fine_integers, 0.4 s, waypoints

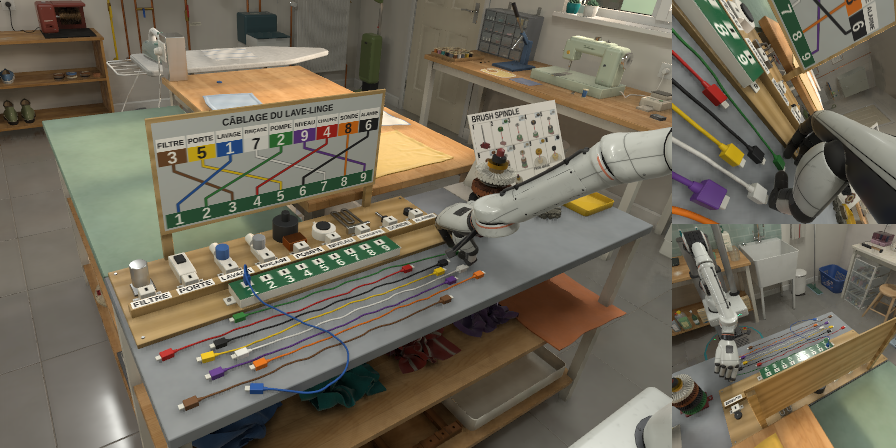R 696 -96 11, 9 -43 -90, 99 -9 14, 12, tips 24 42 154, 25 91 157, 9 62 105, -14 57 94, -31 56 85. Base. Camera -19 811 727, 70 -50 -51, -55 -83 6
69617,-9648,1051,20419,18055,-3128,1233,2449,4241,15411,2471,9053,15685,929,6155,10495,-1414,5712,9352,-3055,5579,8458,0,0,0

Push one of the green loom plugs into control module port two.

70306,-9406,476,21573,16784,-3537,506,2449,4742,15511,2522,8521,15687,926,6163,10514,-1426,5785,9280,-3022,5583,8463,0,6,2
